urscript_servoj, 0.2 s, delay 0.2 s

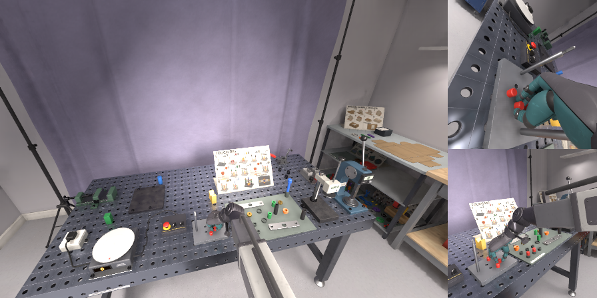R joints -4 77 112 35 -52 -84, 702 130 885, 24 -9 -97, 39 92 1, 11, tips 15 34 122, 23 60 122, 7 60 123, -7 29 64, -17 31 56. Torso joints 712. Base. Camera 44 161 1720, 88 -11 -47, -12 -99 0
servoj([-0.0686, 1.3491, 0.112, 0.6060, -0.9132, -1.4614])
rq_move(224)
set_thumb([0.015, 0.034, 0.122])
set_index([0.023, 0.060, 0.122])
set_middle([0.007, 0.060, 0.123])
set_ring([-0.007, 0.029, 0.064])
set_little([-0.017, 0.031, 0.056])
set_torso([0.712])
set_base([0.000, 0.000, 0.0000])

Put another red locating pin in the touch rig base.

rq_move(214)
set_thumb([0.015, 0.032, 0.122])
set_index([0.023, 0.062, 0.123])
set_middle([0.007, 0.062, 0.123])
set_ring([-0.008, 0.029, 0.063])
set_little([-0.017, 0.031, 0.058])
